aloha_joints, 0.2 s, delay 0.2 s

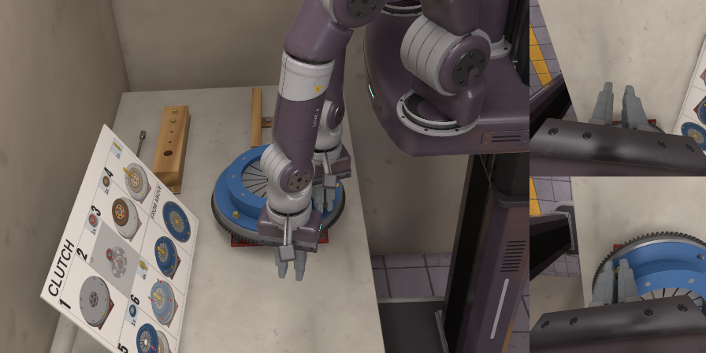R joints -59 46 32 95 1 8 132, 239 108 105, -1 0 -100, 96 26 -1, 9. L joints 28 7 72 88 0 13 -133, 305 320 155, 0 0 -100, 97 -24 0, 18. Torso joints 858. Base. Camera 298 1097 1023, 4 -76 -65, -100 0 -6
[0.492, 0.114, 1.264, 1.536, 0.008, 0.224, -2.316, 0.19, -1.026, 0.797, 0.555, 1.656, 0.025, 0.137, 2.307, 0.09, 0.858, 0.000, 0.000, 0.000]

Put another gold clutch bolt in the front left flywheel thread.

[0.492, 0.114, 1.264, 1.536, 0.008, 0.224, -2.316, 0.19, -1.017, 0.822, 0.557, 1.636, 0.026, 0.130, 2.297, 0.00, 0.858, 0.000, 0.000, 0.000]
